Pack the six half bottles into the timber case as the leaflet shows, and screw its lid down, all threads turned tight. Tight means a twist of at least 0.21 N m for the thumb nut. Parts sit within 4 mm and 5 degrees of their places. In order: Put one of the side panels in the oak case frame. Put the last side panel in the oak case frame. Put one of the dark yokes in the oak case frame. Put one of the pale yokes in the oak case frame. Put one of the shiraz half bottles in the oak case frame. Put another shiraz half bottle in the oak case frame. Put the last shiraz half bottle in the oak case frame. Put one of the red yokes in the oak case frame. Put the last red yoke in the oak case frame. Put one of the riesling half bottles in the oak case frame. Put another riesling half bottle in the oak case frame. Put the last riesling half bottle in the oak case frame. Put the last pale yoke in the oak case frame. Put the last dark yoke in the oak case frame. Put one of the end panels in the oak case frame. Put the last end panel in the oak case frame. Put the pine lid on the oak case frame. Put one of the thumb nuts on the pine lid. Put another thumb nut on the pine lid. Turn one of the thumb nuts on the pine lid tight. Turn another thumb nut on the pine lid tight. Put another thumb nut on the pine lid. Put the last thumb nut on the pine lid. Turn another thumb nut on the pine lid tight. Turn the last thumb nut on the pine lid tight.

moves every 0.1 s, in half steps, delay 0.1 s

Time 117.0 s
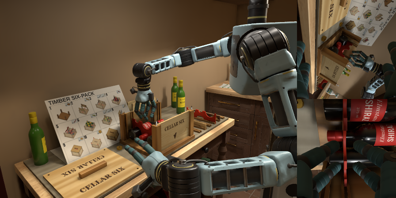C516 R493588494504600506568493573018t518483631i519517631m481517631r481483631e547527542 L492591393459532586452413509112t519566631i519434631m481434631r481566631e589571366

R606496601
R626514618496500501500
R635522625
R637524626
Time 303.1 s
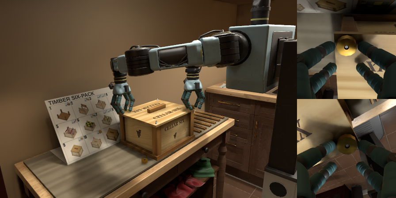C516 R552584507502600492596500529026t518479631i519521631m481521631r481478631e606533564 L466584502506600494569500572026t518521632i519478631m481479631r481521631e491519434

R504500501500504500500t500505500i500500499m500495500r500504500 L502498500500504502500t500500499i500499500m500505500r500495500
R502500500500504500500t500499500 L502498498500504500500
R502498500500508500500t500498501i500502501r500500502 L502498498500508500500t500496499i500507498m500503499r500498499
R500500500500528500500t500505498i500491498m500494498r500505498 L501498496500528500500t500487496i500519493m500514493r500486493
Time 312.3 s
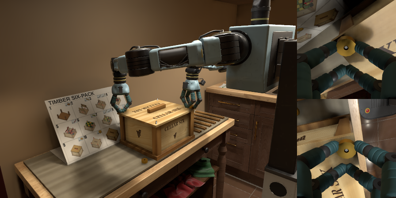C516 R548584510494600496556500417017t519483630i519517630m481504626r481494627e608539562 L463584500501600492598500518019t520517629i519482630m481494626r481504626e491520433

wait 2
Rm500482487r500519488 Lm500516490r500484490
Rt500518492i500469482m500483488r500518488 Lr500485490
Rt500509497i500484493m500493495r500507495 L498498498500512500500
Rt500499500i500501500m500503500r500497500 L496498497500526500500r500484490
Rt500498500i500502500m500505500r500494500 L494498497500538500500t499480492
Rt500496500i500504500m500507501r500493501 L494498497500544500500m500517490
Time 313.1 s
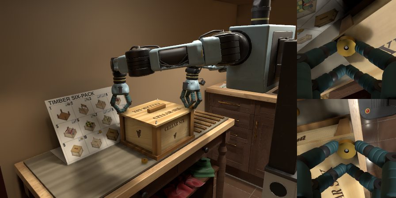C516 R548584510494600496556500417021t519482630i519519630m481507626r481492626e608539562 L463584500501600492599500511019t520517629i519482630m481494626r481504625e491520434

Rt500492500i500508500m500515502r500486502 L494498497500542500500
Rt500491501i500509501m500516504r500486504 L496498497500536500500i502532483r500483490
R502498498t500496501i500505501m500513504r500488504 L498498498500526500500i502532483
Ri500501501m500508503r500492503 Lt498479491i502532483
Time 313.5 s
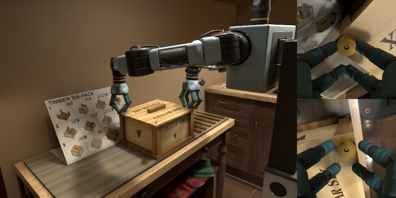C516 R548584510494600496556500417035t519475630i519526630m481519628r481481628e608539562 L462584500500600492600500493020t520518630i519482630m481494626r481504625e491520434

Ri500499500 Li502532483
Li502532483
Rr500499500 Li502532483
Rm500501500 Li503532483
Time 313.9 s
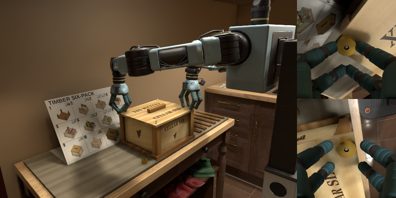C516 R548584510494600496556500417036t519474631i519527631m481527631r481473631e608539562 L462584500499600492599500487021t520518630i519482630m481494626r481504626e491520434

Lt499480491i502531484m500516491r500484490
Lt499490497i501516494m500508496r500492496
Lt500501500i500499500m500499500r500501500
Lt500502500i500498500m500498500r500502500
Lt500504500i500496500m500496500r500504500
Lt499506500i500493500m500489502r500512502
Lt499507500m500486503r500515503
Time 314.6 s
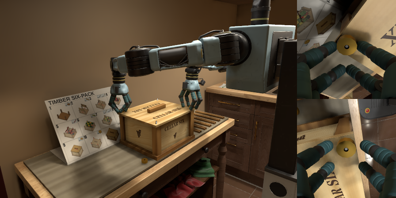C516 R548584509494600496556500417036t519474631i519527631m481527631r481473631e608539562 L461584500499600492599500486027t520522630i519479631m481491626r481507626e491520434

Lt499503501i500497501m500487504r500514504
Li500499500m500491503r500510503
R502484498500500502500 L504484501m500494502r500506502
R501460496 L504460501r500504501
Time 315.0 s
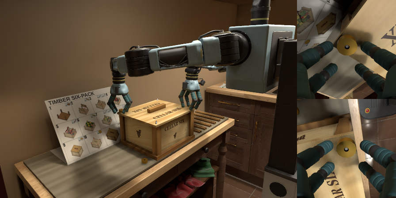C516 R548584509494600496556500417036t519474631i519527631m481527631r481473631e608539562 L461584500499600492599500486037t519527631i519474631m481477630r481522630e491520434

R499440494 L504440501
R501432496 L504432499
R503444496 L504444499
R502464498 L502464498
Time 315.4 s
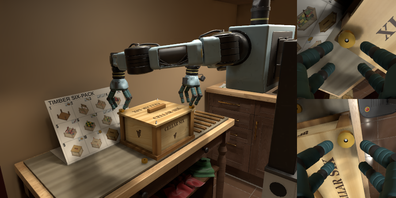C516 R547577509493600495556500417036t519474631i519527631m481527631r481473631e606536563 L462577500499600492599500486037t519527631i519474631m481474631r481526631e491517433

hold
L502492500
hold
hold
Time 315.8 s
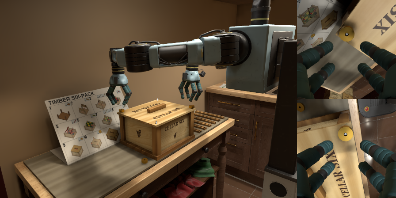C516 R547573509493600496556500417036t519474631i519527631m481527631r481473631e605534563 L461573500499600492599500486037t519527631i519474631m481474631r481526631e491516433

hold
B499501506
B496505519
B491510538
B487514553
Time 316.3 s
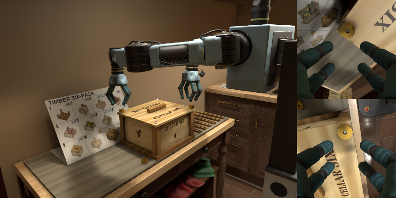C516 R546573507493600495557500418036t519474631i519527631m481527631r481473631e603534562 L461573497499600492599500488037t519527631i519474631m481474631r481526631e491516429

B485516563
B485517564
B487516558
B490512544
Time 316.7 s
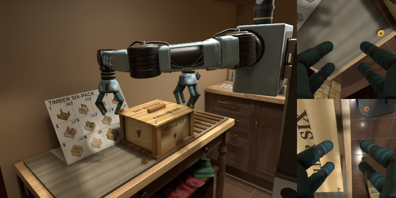C516 R537573482494600494572500430036t519474631i519527631m481527631r481473631e581534546 L455573456501600492600500507037t519527631i519474631m481474631r481526631e499516394

R504500511 B494507527
hold
hold
hold
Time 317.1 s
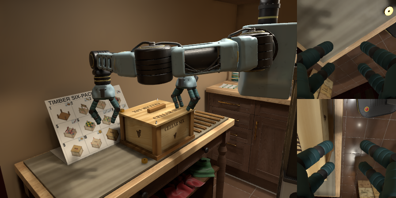C516 R536573474494600494576500435036t519474631i519527631m481527631r481473631e577534543 L456573442501600493599500514037t519527631i519474631m481474631r481526631e502516386

hold
hold
hold
hold
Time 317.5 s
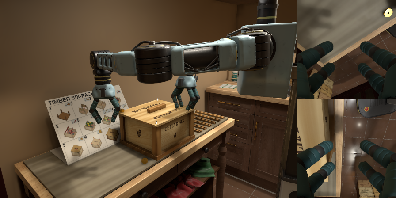C516 R536573475494600494576500435036t519474631i519527631m481527631r481473631e577534543 L456573443501600492599500514037t519527631i519474631m481474631r481526631e502516386

hold
hold
R504500527498500502500t500499500i500501500 L509508505502486502500i500499500m500499500r500501500
R506500555497500504500 L515522506504470503500
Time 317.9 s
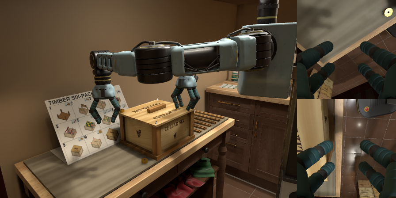C516 R536573475494600494576500435036t519474631i519527631m481527631r481473631e577534543 L456573443501600492599500514037t519527631i519474631m481474631r481526631e502516386

R512502599495502507500 L528546514505448505500
R522504635493502509500 L539564524505430507500
R532508663489502508500 L548580531505416509500
R543512674486500510500 L552588534507408509500
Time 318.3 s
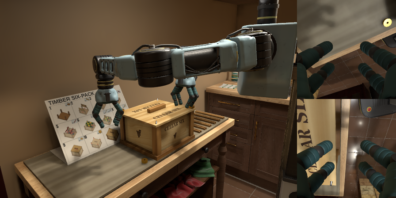C516 R536573486492599491576501435038t519473631i519527631m481527631r481473631e586534552 L458579444501600495594501535037t519527631i519473631m481473631r481527631e503518385

R548520679484500512500 L554592534509404509500
R550528677482500513500 L554592534509402509500
R545542675479500517500 L552590534509402509500
R535558671477500519500 L550588534509404509500
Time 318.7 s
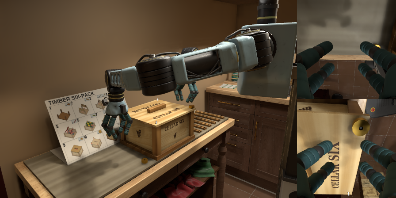C516 R542576513486597482576499435038t519473631i519527631m481527631r481473631e612533566 L466593450498600497566504575037t519527631i519473631m481473631r481527631e504524385

R509584657472498524500 L548584531509412509500
R482606637472498528500 L545578527509420509500
R450622602474500528500 L543574521507434507500
R433628567478500525500 L542570514505450505500
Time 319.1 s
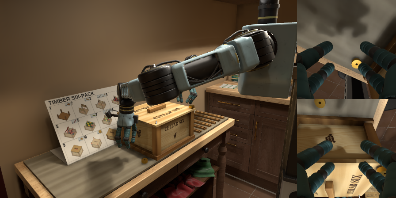C516 R545587537476591467577497436038t519473631i519527631m481527631r481473631e633530569 L473606455493600499523502597037t519527631i519473631m481473631r481527631e505530387

R436622533483502520500 L540562506504468503500
R452610511490502515500 L536552501
R472592498 L527534498
R487572494
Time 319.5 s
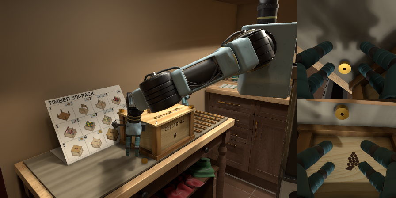C516 R535605546466584457577499436038t519473631i519527631m481527631r481473631e628539566 L479616457491600500500500600037t519527631i519473631m481473631r481527631e506535389

R495546493 L509506497
hold
hold
R501502496
